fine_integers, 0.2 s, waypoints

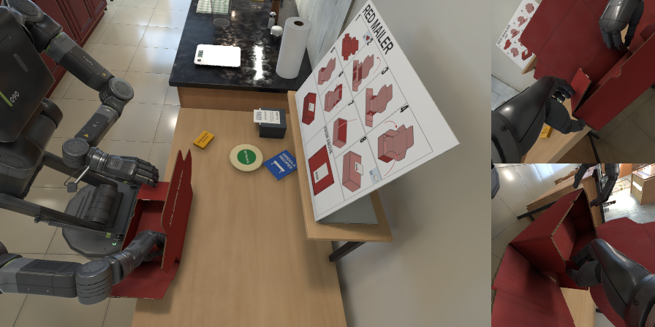R 487 -374 853, 53 6 -85, 2 100 8, 0, tips 17 42 123, 20 56 125, 4 51 124, -12 49 120, -28 52 109. L 398 -163 884, 50 6 -86, -85 23 -48, 59, tips 15 -11 124, 21 -85 125, 4 -83 126, -12 -84 122, -28 -86 109. Base. Camera 686 -585 1647, 6 56 -82, 100 1 7
48653,-37424,85343,609,25856,991,0,1661,4215,12285,1975,5561,12533,399,5140,12389,-1163,4907,11978,-2785,5173,10943,39789,-16264,88391,-16643,20783,-3815,5858,1519,-1051,12430,2050,-8473,12506,406,-8345,12558,-1236,-8385,12163,-2788,-8570,10934,0,0,0

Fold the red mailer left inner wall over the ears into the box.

48595,-37244,85398,542,25850,1046,0,1786,6819,10984,1966,3222,11318,478,4630,12108,-1136,4864,11972,-2777,5170,10944,39842,-16668,87878,-16032,21072,-1775,5739,1507,-1062,12376,2211,-8290,12513,406,-8280,12562,-1239,-8320,12163,-2790,-8576,10932,-3,0,-3
